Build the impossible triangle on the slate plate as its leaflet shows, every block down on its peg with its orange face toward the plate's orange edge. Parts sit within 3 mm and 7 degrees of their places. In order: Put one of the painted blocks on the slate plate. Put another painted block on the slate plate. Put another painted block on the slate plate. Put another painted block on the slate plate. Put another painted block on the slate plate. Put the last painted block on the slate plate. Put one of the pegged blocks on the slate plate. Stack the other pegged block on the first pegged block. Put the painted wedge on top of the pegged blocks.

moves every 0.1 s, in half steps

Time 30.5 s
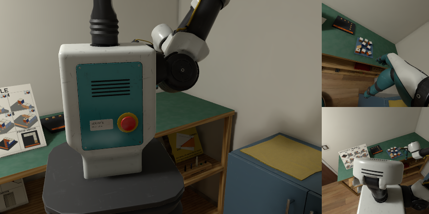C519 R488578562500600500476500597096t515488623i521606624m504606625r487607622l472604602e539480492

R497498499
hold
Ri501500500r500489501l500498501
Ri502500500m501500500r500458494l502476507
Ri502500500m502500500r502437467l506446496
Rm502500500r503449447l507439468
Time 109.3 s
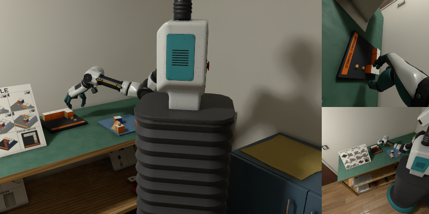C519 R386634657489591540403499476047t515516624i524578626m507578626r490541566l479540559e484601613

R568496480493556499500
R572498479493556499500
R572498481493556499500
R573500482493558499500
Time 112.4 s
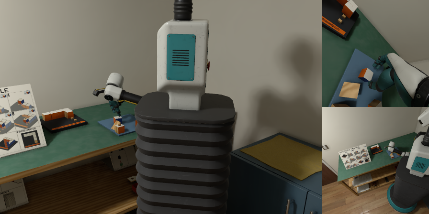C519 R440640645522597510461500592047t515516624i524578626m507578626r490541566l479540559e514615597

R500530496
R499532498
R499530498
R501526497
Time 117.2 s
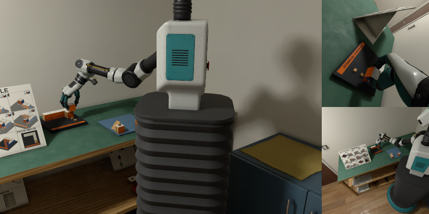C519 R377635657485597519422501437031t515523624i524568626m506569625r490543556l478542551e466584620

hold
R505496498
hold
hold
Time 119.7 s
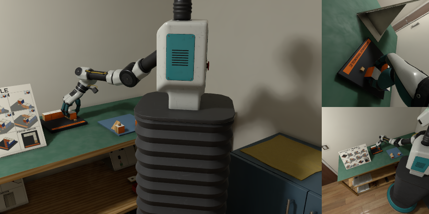C519 R377646656486597518422500437031t515523624i523568625m506569625r490543556l478542551e463582618

R503502497
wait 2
Rt501510498i500495499m500496499
Rt501500500i500499500m500499500
Rt500498500i500502500m500502500
Rt500496500i500504500m500504500
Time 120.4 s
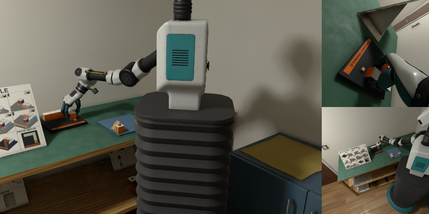C519 R377647656486597518422500437034t515520624i524569626m506569625r490543556l478542551e463582618

Rt500494500i500509500m500509500r500499502l500499501
Rr500496504l501497503
Rt500498500i500505500m500504500r500499505l500498505
Ri500501500r500499503l500499503
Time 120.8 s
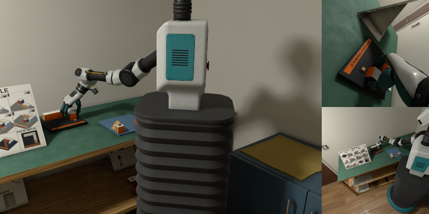C519 R377647656486597518422500437047t515515624i524578626m506578625r490541559l479539554e463582618

R503486497r500500506l500500502
R503472497l501500502
R506454495r500500504
R517442490r500500502l500500502
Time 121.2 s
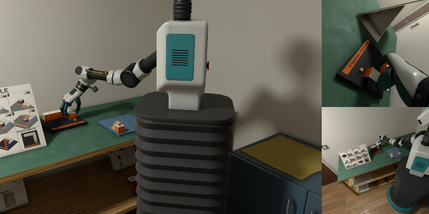C519 R378643656486597518422500437047t515516624i524578626m506577625r490541565l479539557e465584618

R536444482l500500502
R560462468500502500500
R581480455l500500502
R596492446500502500500
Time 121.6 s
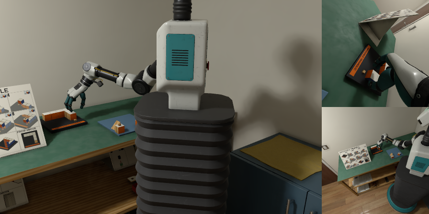C519 R387636651486597519422501438047t515516624i524578626m506577625r490540566l479539559e481594621

R605494442500502500500
R609498440500504500500
R607498441
R608500438500504500500
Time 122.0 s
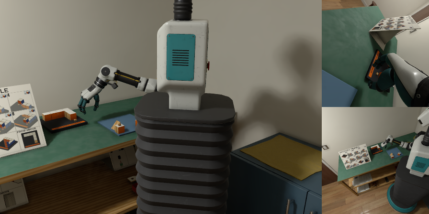C519 R405635642486597520421501439047t515516624i524578626m506577625r490540566l478539560e507600625

R606500439
R605502437500504500500
R603502436
R601504432
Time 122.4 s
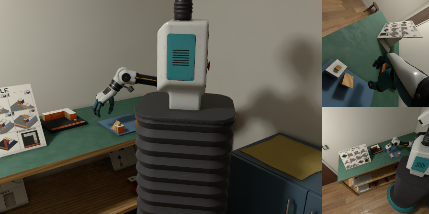C519 R428636629486597521419501441047t515516624i524578626m506577625r490540566l478539560e532594632

R593506434499502498500
R579506442497502499500
R557504457
R537504470
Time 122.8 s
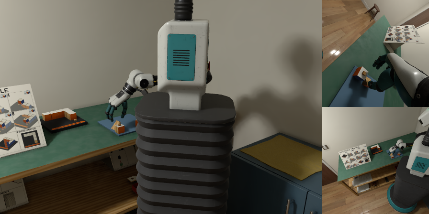C519 R443637619486597520418500442047t515516624i524578626m506577625r490540566l478539560e548584635

R519502483
R507500490
hold
hold
hold
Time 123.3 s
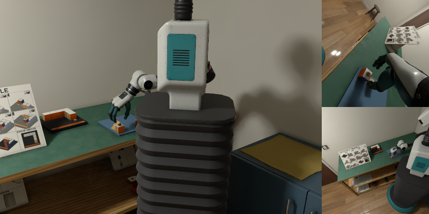C519 R447637616486597520419500442047t515516624i524578626m506577625r490540566l478539560e550582635

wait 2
R497500497
R494502496
R492502497
hold
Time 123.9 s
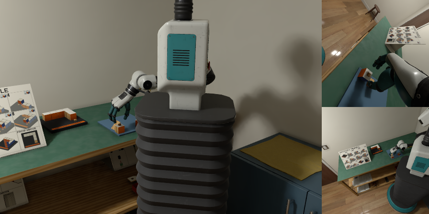C519 R447638616486597520419500442047t515516624i524578626m506577625r490540566l478539560e550585633

hold
hold
R495510498
R493524499500502500500
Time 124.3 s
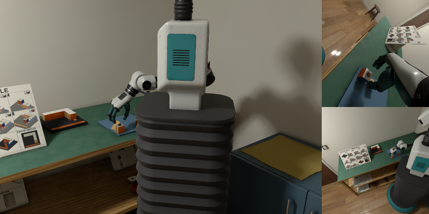C519 R446639616486597520419500442047t515516624i524578626m506577625r490540566l478539560e550586632

R495534498
R497536497
R499534498
R497530499
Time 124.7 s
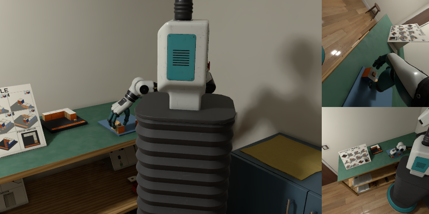C519 R446646616486597520418500443047t515516624i524578626m506577625r490540566l478539560e550594623

R497520499
R497514499
hold
hold
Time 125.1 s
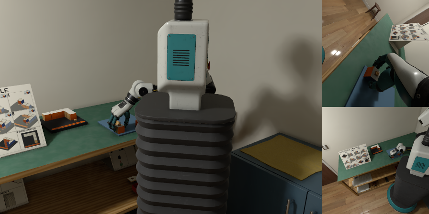C519 R446649616486597520418500443047t515516624i524578626m506577625r490540566l478539560e550596620

R498498496
hold
hold
Rt500512500i500488500m500488500
hold
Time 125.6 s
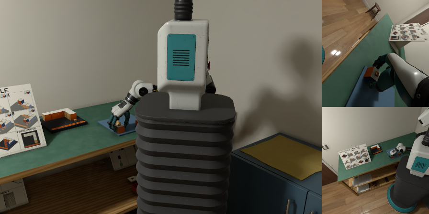C519 R446649616486597520418500443042t515518624i524575626m507575626r490540566l478539560e550596620

Rt500512500i500487500m500487500
Rt500502499i500497499m500498499
Rt501510497i499496498m499496497r500500498l501500498
Rt502518495i499494497m499494496r500500497
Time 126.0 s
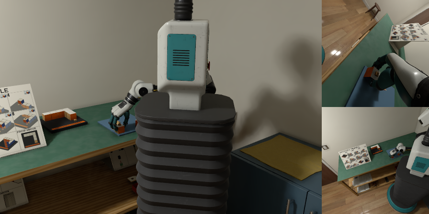C519 R446649616486597520418500443032t515521625i524568626m507569626r490540566l479539560e550596620

R497490499t502520495i499492498m499493497l501500497
R497474499i499491498m500492498r500500497l501500497
R494450501r500500497
R486428504t501517496l500500498
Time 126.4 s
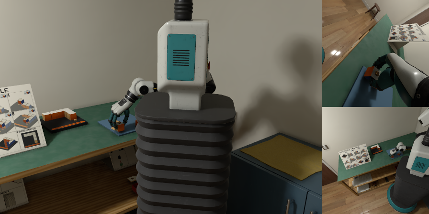C519 R446645616486597520418500443031t515523624i524569625m506569625r491540562l479539556e550593624

R463426515503498501500r500500497l500500498
R429442532
R401464547r499500497l500501498
R390480554500498500500
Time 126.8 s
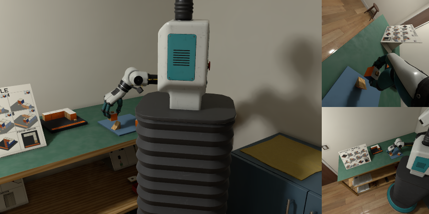C519 R437634621485597521418500442031t515523624i524569625m506569625r491540559l479539554e539591632

R389490555500496500500
R389496556500496500500r500501499l500501498
R391498556500496500500
R390500558500496500500
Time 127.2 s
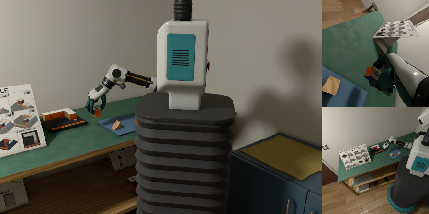C519 R413633633485597520420500440031t515523624i524569625m506569625r490541557l478541551e514601626

R392502557500496500500r500501499l500501499
R390502558500496500500
R402502551503496501500
R416500542503496501500r500502499
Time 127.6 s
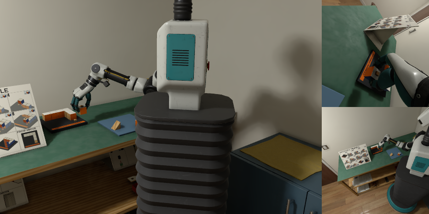C519 R392634644485597518422500437031t515523624i524569625m506569625r490542556l478542551e488598620

R441500531
R464496518
R486496508
R495496502
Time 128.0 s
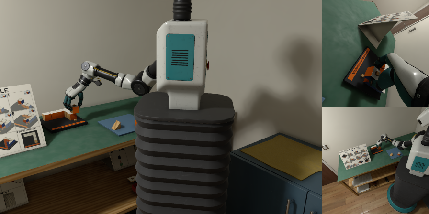C519 R383634649485597519423500437031t515523624i524569625m506569625r490543556l478542550e476593619

hold
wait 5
R502496499
hold
R505506496
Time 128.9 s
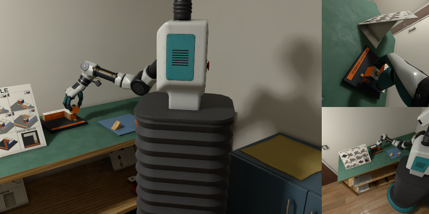C519 R383634649485597519423500437031t515523624i524569625m506569625r490543556l478542550e476593619

R506516495498498501500
R506526495
R502526499
R502526499
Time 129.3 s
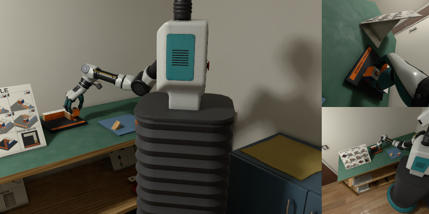C519 R383639649484597518423500436031t515523624i524569625m506569625r490543556l478542550e476593618

R500522500
R500518500
R499512498
R501508497
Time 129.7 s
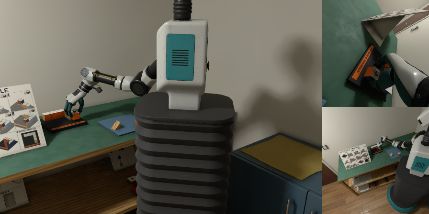C519 R383644649484597518423499436031t515523624i524569625m506569625r490543556l478542550e475593617

R503506497
R504508498
R502506499
R501506497
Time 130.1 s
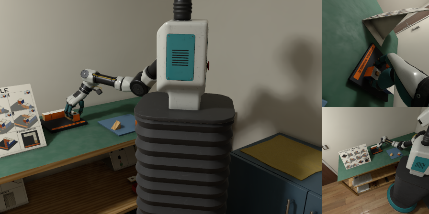C519 R383646650484597518423500436031t515523624i524569625m506569625r490543556l478542550e475593617

R501506497
hold
hold
Rt502513498i499493499m500493498
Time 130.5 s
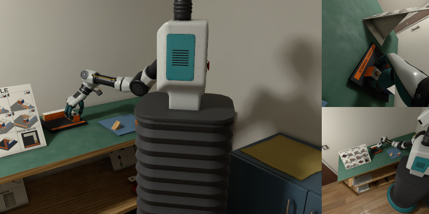C519 R383647649484597518423499436031t515523624i524569626m507569625r490543556l478542550e475593617

Rt501504499i500498499m500498499
Rt500499500i500501500m500501500
Rt500497500i500503500m500503500
Rt500495500i500505500m500505500
Rt500493500i500508500m500508500r500498504l500498504
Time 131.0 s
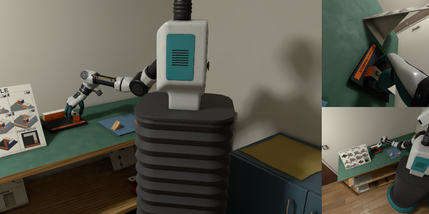C519 R383647650484597518423500436040t515519624i524573625m507573625r490543556l478542551e475593617

Rt500496500i500506500m500506500l500499503
Rm500503500r500498507l501498506
R501494497r500500504l501499503
R501480497r500500504l500500502
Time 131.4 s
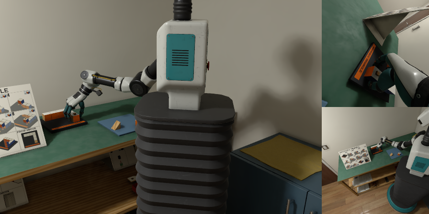C519 R383647650484597518423500436047t515516624i524578625m507578625r490541562l479539556e475593617

R503462497l500500502
R509440496502502499500t500501500r500500502
R521432493502506499500r500500502
R546442486503516501500l500500502
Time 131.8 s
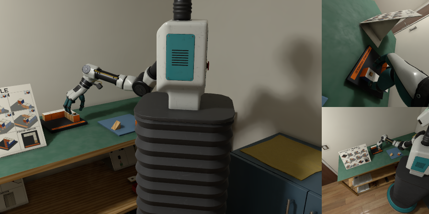C519 R385636649485597519421500438047t515516624i524578625m507578625r490541565l478539558e478594618

R573464476505526502500r500499501
R599482471507534501500l501500501
R610488468508538503500
R616494470508542503500
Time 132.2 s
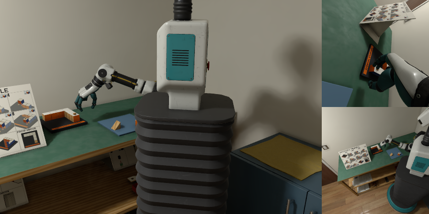C519 R404633644488596527409501458046t515516624i524578625m507578625r490540566l479539559e501602621

R614500471510544502500
R614502475510544502500
R615504477510544502500
R616506480509544500500
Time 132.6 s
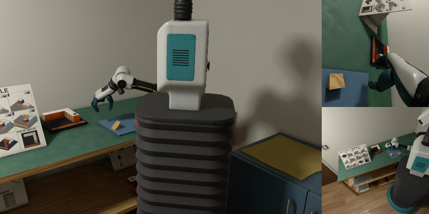C519 R426633640496593535401501486046t515516624i524578625m507578625r490540566l479539559e526604620

R614508481511544500500
R613508484511542500500
R613508484510542498500
R614510486510544498500
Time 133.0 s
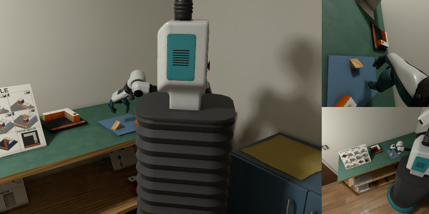C519 R449635638506591541401501514046t515516624i524578625m507578625r490540566l479539559e546602614

R611512487510544498500
R599512491510538498500
R580508492507530497500
R555506495505520498500
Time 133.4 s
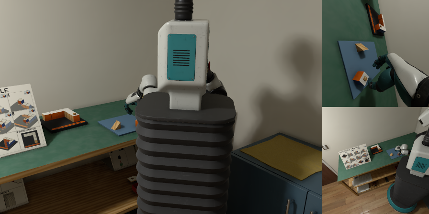C519 R468637636516589543407500537046t515516624i524578625m507578625r490540566l479539559e560599604

R533504496504514498500
hold
R503500497
hold
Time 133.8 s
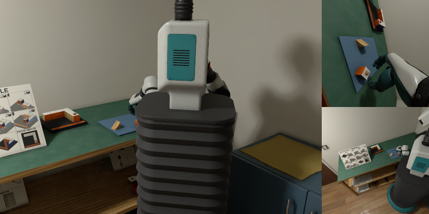C519 R471637636519588543409499541046t515516624i524578625m507578625r490540566l479539559e563598601

R499498498
hold
hold
hold
R495512498499500498500
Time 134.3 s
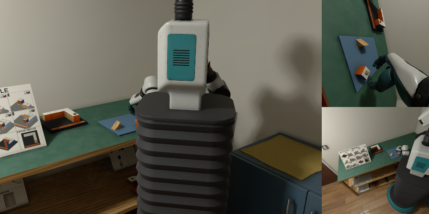C519 R471637636519588543409500541046t515516624i524578625m507578625r490540566l479539559e563598601

R495526498
R495536498
R497538497
R497538499
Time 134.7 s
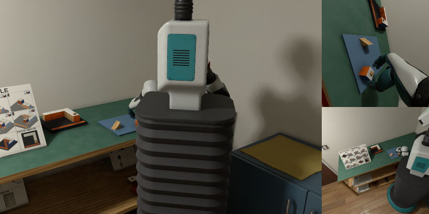C519 R471644636519588543409500541046t515516624i524578625m507578625r490540566l479539559e562600597

R499532498
R499522498
R497514499
R497508499
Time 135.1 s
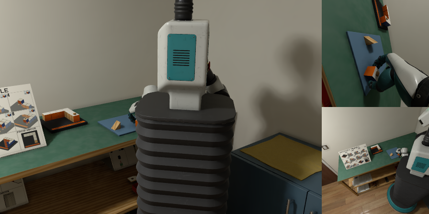C519 R471649636519588543409500540046t515516624i524578625m507578625r490540566l479539559e562601594

hold
hold
hold
Rt500512500i500488500m500488500
hold
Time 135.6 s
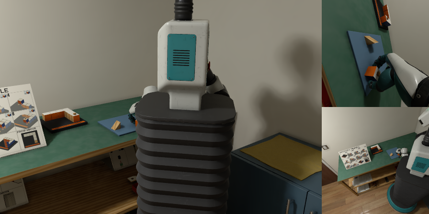C519 R471649636519588543409500541042t515518624i524575626m507575626r490540566l479539559e562601594

Rt500511500i500487500m500487500
Rt501502499i499498499m500498499
Rt502510498i499497499m499497498r500500499l500500499
Rt502518496i499494498m499494497r500500497l500500497
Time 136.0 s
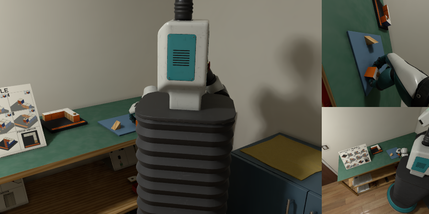C519 R471649636519588543409500541033t515522625i524569626m507569626r490540566l479539559e562601594

R497490497t502519495i499492498m499493497
R495474498t501519495i499490498m500490497r500500497
R482460504502494499500r500500497l501501498
R460454514502484499500l501501498
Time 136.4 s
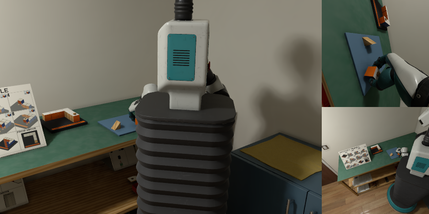C519 R470646636519588543408500540031t515523624i524569626m507569626r490540562l479540556e562601596

R432456524501472497500r500500497l500501498
R411462531499464498500
R400466536499460498500r500500497l500500498
R396466538501458497500
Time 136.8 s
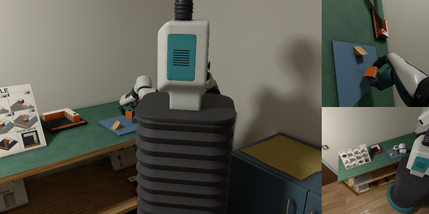C519 R454639642510588546402502519031t515523624i524569626m507569626r491540559l479541554e552599613

R397464540502456499500r499501498l500501498
R397462540502456499500
R398462542500454500500
R399462543499454498500r500501499l500500499
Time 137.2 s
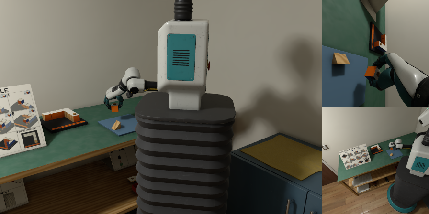C519 R435632651498588548401503490031t515523624i524569626m507569626r490541557l478542552e538595628

R402462544500454500500
R410462543500458500500
R422466537501462502500r500502499
R437470531499468503500
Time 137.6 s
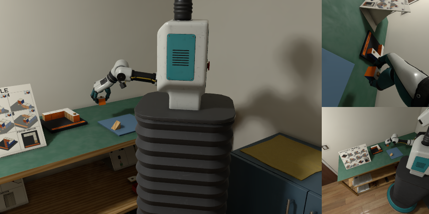C519 R416626659485588546408504462031t515523624i524569626m507569626r490542556l478541551e523592636

R460478518499478503500
hold
R497494499
hold
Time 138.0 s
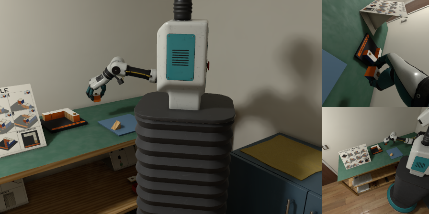C519 R411623662480588543412503453031t515523624i524569626m507569626r490543556l478541551e518590637

hold
R499498498
hold
B503501505
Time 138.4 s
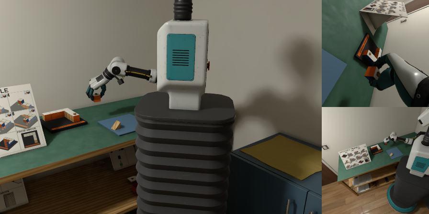C519 R411623662479588543412502453031t515523624i524569626m507569626r490543556l478541551e518591637

B510503519
B518506537
B523508548
B523508548
